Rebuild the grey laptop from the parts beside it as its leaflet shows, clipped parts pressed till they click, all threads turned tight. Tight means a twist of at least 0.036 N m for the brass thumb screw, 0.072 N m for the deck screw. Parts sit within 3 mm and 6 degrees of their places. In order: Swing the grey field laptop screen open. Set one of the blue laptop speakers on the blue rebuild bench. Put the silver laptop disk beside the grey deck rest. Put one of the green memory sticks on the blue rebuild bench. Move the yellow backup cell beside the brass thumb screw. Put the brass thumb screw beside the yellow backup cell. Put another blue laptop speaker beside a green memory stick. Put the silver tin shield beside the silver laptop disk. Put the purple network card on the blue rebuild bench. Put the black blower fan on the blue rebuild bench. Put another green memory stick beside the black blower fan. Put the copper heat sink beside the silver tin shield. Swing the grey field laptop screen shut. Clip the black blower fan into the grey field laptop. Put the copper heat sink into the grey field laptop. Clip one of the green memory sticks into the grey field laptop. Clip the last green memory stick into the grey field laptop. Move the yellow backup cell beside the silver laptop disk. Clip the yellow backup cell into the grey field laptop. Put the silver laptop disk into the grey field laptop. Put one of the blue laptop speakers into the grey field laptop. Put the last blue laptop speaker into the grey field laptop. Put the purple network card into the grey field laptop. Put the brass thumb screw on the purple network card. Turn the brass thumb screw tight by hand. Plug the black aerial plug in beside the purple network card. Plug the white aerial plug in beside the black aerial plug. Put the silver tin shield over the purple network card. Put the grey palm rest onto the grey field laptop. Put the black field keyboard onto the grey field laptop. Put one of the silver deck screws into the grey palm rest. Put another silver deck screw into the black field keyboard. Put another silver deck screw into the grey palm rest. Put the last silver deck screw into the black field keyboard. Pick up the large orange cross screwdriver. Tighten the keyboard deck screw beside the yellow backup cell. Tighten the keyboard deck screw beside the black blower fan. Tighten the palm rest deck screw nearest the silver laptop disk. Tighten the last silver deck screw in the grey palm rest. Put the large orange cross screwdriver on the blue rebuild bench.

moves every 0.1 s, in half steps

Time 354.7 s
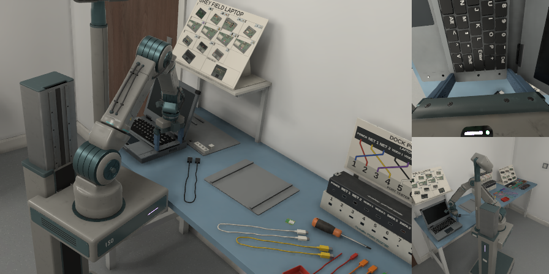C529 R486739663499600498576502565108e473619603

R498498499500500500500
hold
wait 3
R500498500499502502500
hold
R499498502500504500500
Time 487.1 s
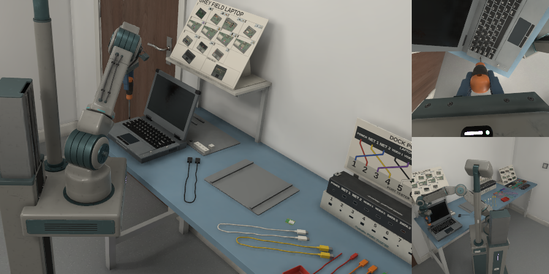C529 R439701718505600498455500411031e445624634

R502504505503618499500
R503504506503616499500
R504504505503616499500
R504504505503616499500
R503504502504618497500
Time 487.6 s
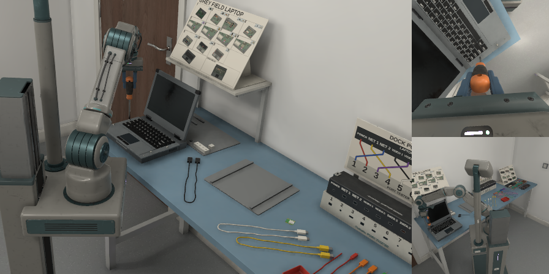C529 R440701719501600495400501496031e440625635

R503504502504618497500
R507504499504616500500
R508506498504616500500
R503506499504618497500
R500506500502618497500
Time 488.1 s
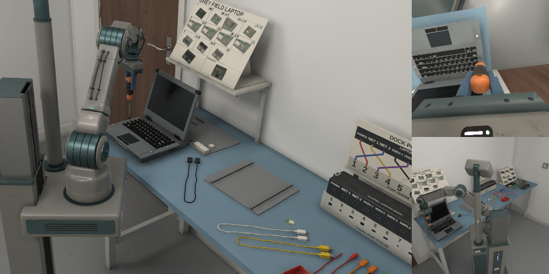C529 R440701718498600498448501586031e435622634

R503506499501616498500
R504506497503616499500
R502506497503618499500
R497506498502618497500
R497506498501618498500
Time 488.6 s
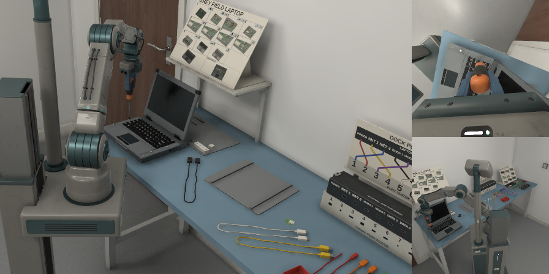C529 R440701717498600502550499586031e428620632

R496506500501616498500
R495506497503616499500
R495506497503610499500
R498500499502570501500
R503492504499518502500
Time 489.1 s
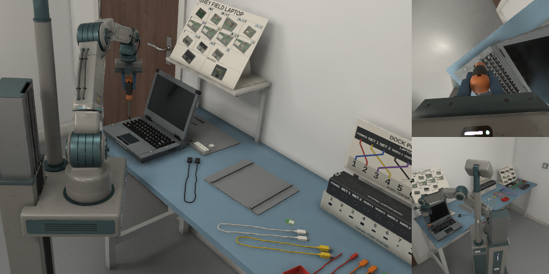C529 R439701716502600504599497512031e420619631

R502488501500456500500
R503486502500410500500
R504490500500388500500
R506496501500382500500
R503498502500382500500
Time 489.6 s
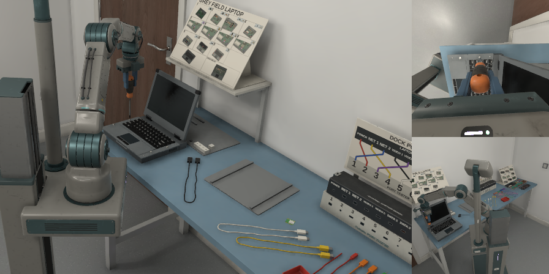C529 R440699717499600503564498577031e427619631

R500498504498382499500
R502500505498382499500
R501500503500382500500
R501500503500382500500e518510508
R497498505498382499500
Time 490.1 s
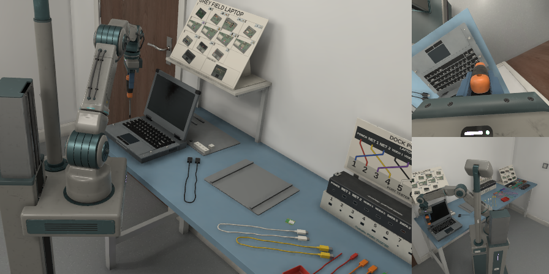C529 R441699718499600499462500592031e434621633

R495500504498382499500
R500500500500384500500
R498500499500384500500
R495498502498382499500
R495500502498382499500
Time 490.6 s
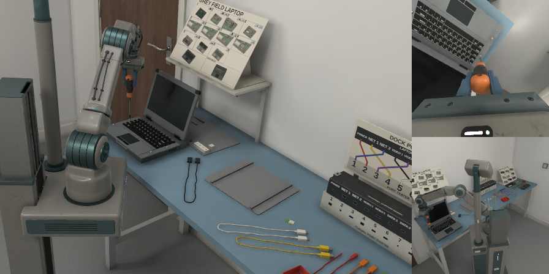C529 R440699719502600497400502509031e439623634

R496500500498382499500
R496498495500382500500
R496498495500382500500
R497498494500382500500
R497500496498382499500
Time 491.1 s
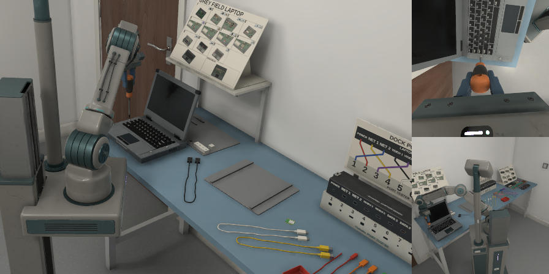C529 R439699718505600498446501416031e444623633

R497500496498382499500
R497500496498390499500
R500498496500430500500
R501498498
hold
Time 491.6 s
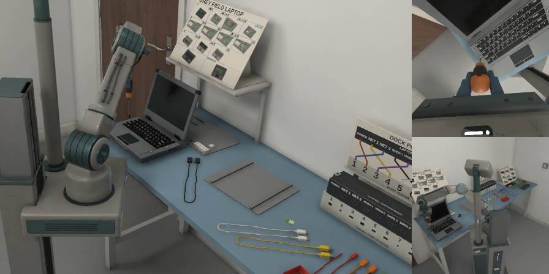C529 R438699717506600501518500402031e449623632

R500500500500500500500
hold
hold
R501504498
R502510497
R502512497
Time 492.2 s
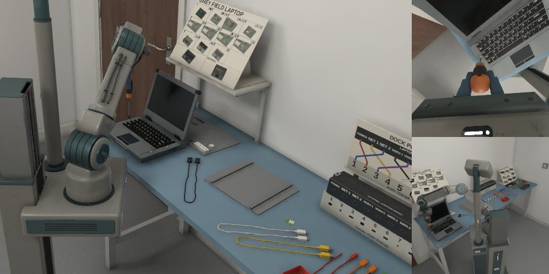C529 R438700717506600501518500402031e449624632

R501512498500508500500
R499508502500548500500
R500504504500590500500
R501504507500612500500
R504504505502616501500
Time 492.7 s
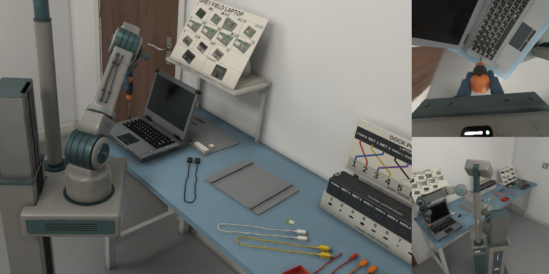C529 R439701718505600498464500407031e445624634

R503504504503618499500
R503504504503618499500
R503504506501618498500
R505504503503618499500
R506504501503618499500
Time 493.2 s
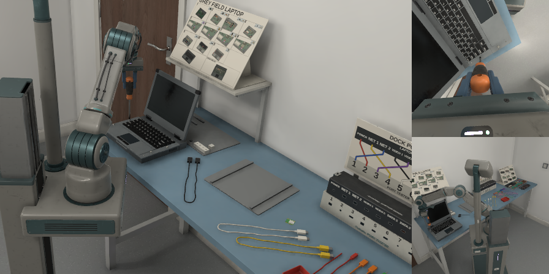C529 R440701718502600495401501487031e440624635

R507504499503618499500
R506506501501616498500
R503506499502616497500
R504506497502618497500
R504506497502618497500
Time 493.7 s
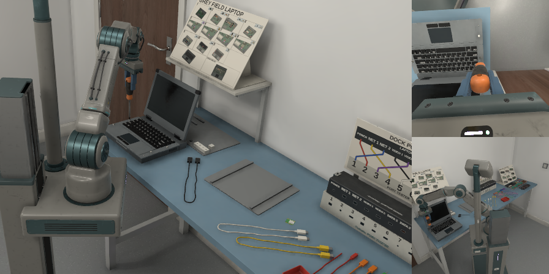C529 R440701718498600498441501581031e435622634

R504506497501618498500
R505506496501618498500
R503506495501618498500
R501506494501618498500
R499506497499618497500
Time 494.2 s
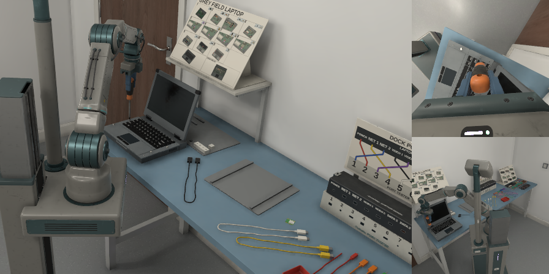C529 R441701717497600502543499590031e429619631

R497506498499618497500e456498501
R495506497499618497500
R494506499499610497500
R499500497500570500500
R501492498500518500500
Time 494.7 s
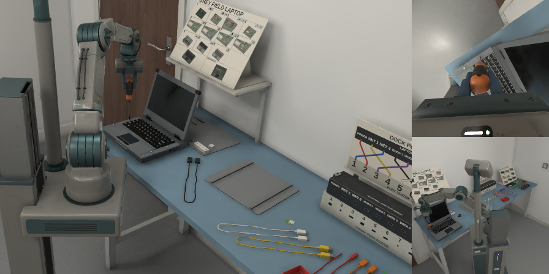C529 R440701716501600504598498518031e420619631

R504488497500458500500
R504486500498410499500
R505492503498386499500
R505496503500382500500
R503498504500382500500
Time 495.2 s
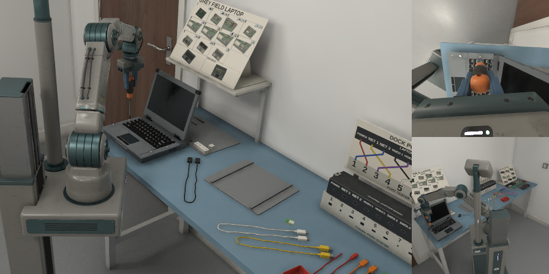C529 R441699716499600502559499581031e427619631

R503498504500382500500
R501500503500382500500
R501498503500384500500
R497498505498382499500
R497500505498382499500
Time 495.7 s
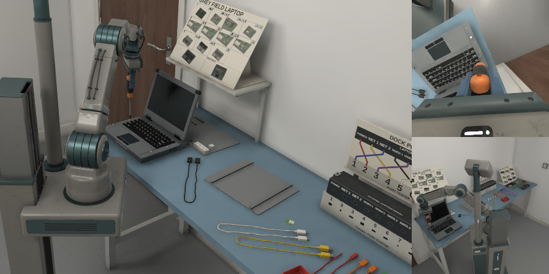C529 R441699718499600499456501590031e434621633

R499500502500382500500
R497498501500382500500
R495498502498382499500
R495500502498382499500
R497500498500382500500
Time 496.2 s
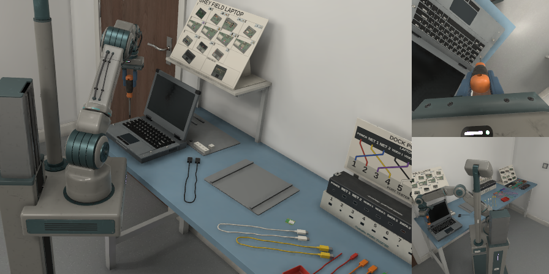C529 R440699719502600496400502502031e439623634

R497500496500382500500
R494500499498382499500
R494500499498382499500
R498498495500384500500
R499498493500384500500
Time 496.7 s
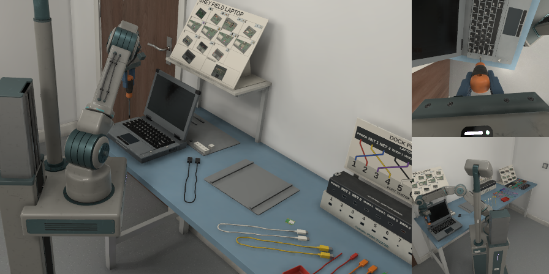C529 R439699718505600498452501412031e445623633

R498498495500382500500e518498492
R497500498498390499500
R500500496500430500500
R501500498500474500500
hold
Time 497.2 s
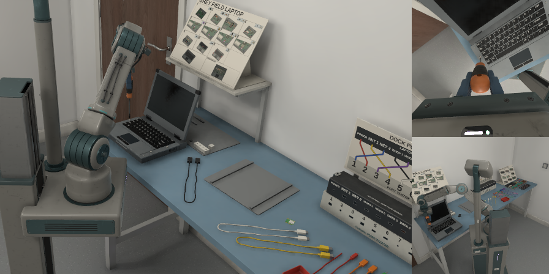C529 R439699717506600501524500403031e449623631

hold
R501504498500500500500
R501508498
R501512498
R500512500500508500500
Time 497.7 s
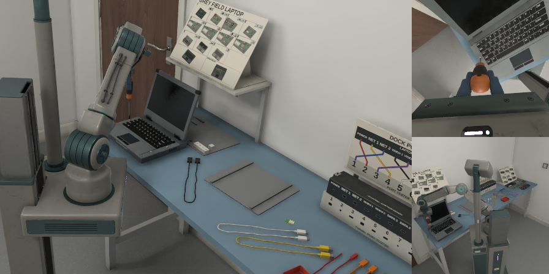C529 R439701717506600501525499403031e449624632

R501508503500548500500
R500504504500592500500
R502504505500614500500
R504504505502620501500
R503504504503620499500
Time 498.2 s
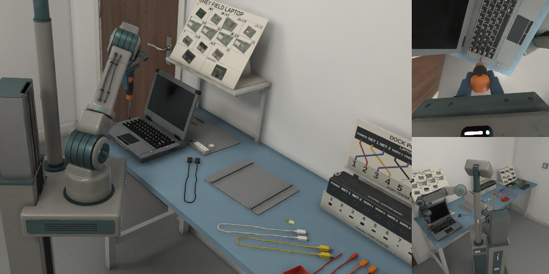C529 R439701718504600497449500414031e444624634

R503504506501620498500
R504504505501620498500
R506504501503620499500
R504504500504620497500
R508504502501620498500
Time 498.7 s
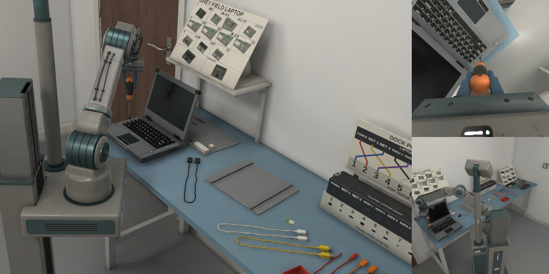C529 R440701718500600496400501506031e439624635

R506504501501620498500
R509504500501620498500
R505504498502620497500
R505504496502620497500
R503506495502620497500
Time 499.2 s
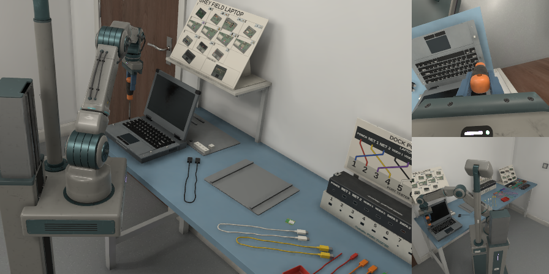C529 R441701718497600498459500591031e434622633

R502506497500622496500
R502506497499622497500
R502506497499620497500
R499506497499620497500
R497506496499620497500
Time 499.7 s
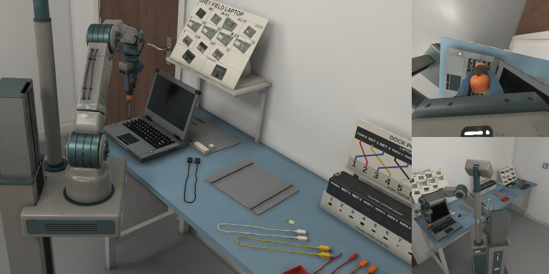C529 R441701717498600502563500577031e427619631

R497506496499620497500e455498498
R496506495501612498500
R497500498499572497500
R500492500498520499500
R504488500498456499500
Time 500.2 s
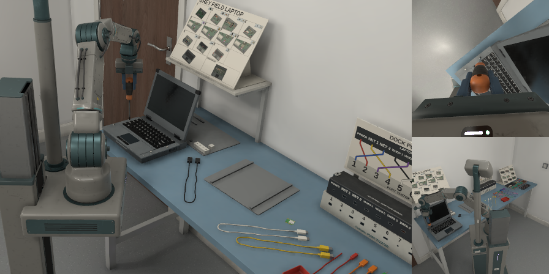C529 R440701716501600504599498515031e419619631

R507486499500408500500
R503490502500386500500
R503496502500384500500
R502498501500382500500
R503498504500382500500
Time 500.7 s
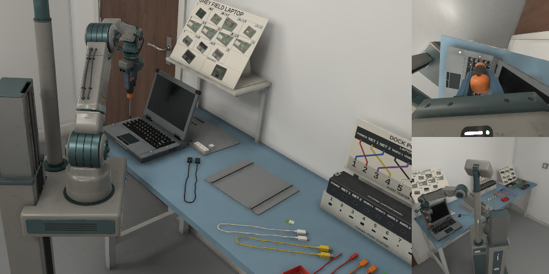C529 R441699716499600502543499590031e428619631

R503498504500382500500
R499500506498382499500
R499500506498382499500
R498500503500382500500
R499498502500382500500
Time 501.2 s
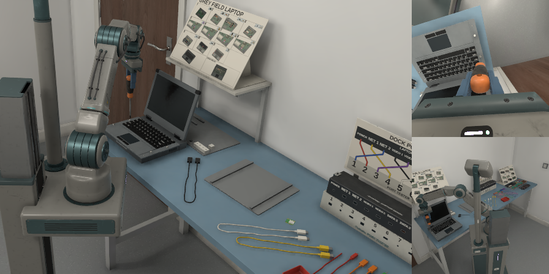C529 R441699718499600498440501580031e435622633

R497498501500382500500
R494500503498384499500
R494500503498384499500
R496498500500382500500
R497500496500382500500
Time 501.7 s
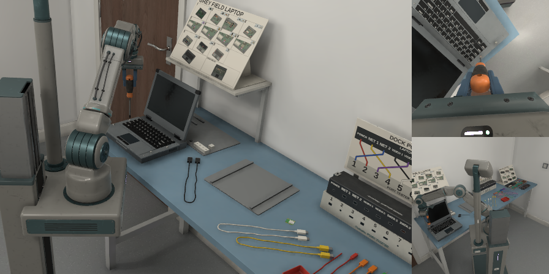C529 R440699719502600496401502484031e440624634

R496500495500382500500
R495500497498382499500
R495498497498382499500e515498494
R498500495500382500500
R499498493500382500500
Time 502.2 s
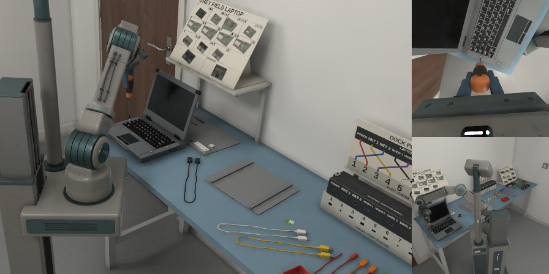C529 R439699718505600499469500405031e445623633

R499498493500390500500
R497498496500430500500
hold
R500500500500496500500
hold
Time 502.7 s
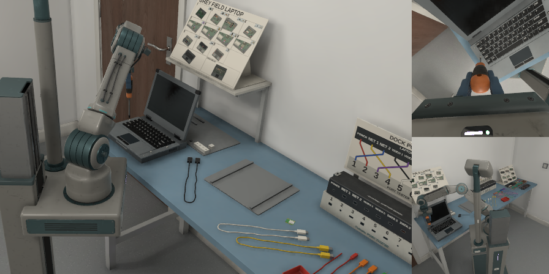C529 R438699717506600501521500402031e448623631

hold
R501504498
R503510499
R503514499
R500512500500508500500
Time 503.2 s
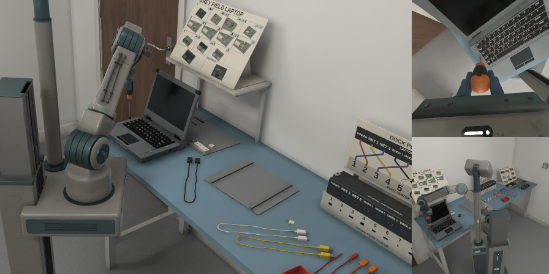C529 R439701717506600501521500402031e449623632

R499508502500548500500
R503504504500592500500
R503504506500614500500
R503504506500620500500
R503504506501620498500
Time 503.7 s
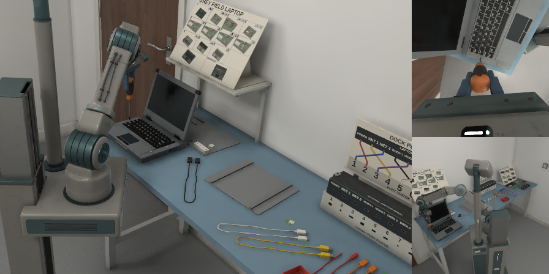C529 R439701718504600497447499415031e444624634

R506504506501620498500
R506504506501620498500
R505504503502620497500
R503504502503620495500
R508504502502622497500
